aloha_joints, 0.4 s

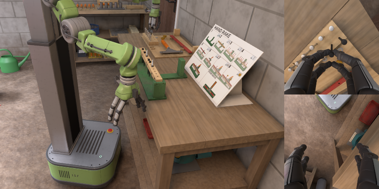R joints 35 -25 55 63 143 113 60, 368 -395 835, 0 0 -100, 67 74 0, 126, tips 18 -74 147, 18 74 147, -18 74 147, -18 -74 147. L joints 55 24 34 34 37 -112 -134, 391 633 893, 0 0 -100, 44 90 0, 2, tips 19 9 147, 18 -10 147, -18 -6 146, -18 7 146. Torso joints 802. Base. Camera 495 -1123 1399, -8 84 -54, 99 12 4
[0.953, 0.413, 0.585, 0.599, 0.639, -1.951, -2.342, 0.02, 0.019, 0.009, 0.147, 0.018, -0.010, 0.147, -0.018, -0.006, 0.146, -0.018, 0.007, 0.146, 0.607, -0.444, 0.959, 1.102, 2.494, 1.978, 1.046, 1.00, 0.018, -0.074, 0.147, 0.018, 0.074, 0.147, -0.018, 0.074, 0.147, -0.018, -0.074, 0.147, 0.802, 0.000, 0.000, 0.000]

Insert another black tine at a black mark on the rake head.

[0.952, 0.392, 0.642, 0.606, 0.672, -2.014, -2.308, 0.00, 0.019, 0.003, 0.145, 0.018, 0.000, 0.143, -0.018, 0.000, 0.143, -0.018, 0.001, 0.143, 0.607, -0.445, 0.959, 1.102, 2.494, 1.978, 1.045, 1.00, 0.018, -0.074, 0.147, 0.018, 0.074, 0.147, -0.018, 0.074, 0.147, -0.018, -0.074, 0.147, 0.803, 0.000, 0.000, 0.000]
